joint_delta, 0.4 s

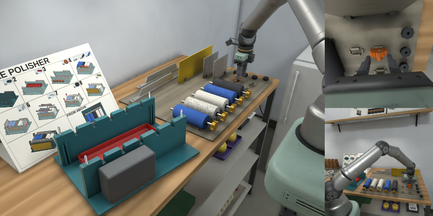R joints 47 57 2 76 -2 48 -45, 476 -456 863, 0 0 -100, 0 -100 0, 44. Torso joints 574. Base. Camera 35 725 1408, 53 -67 -52, -79 -61 0

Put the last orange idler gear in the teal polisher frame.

R500505500501500493500460 B500500500
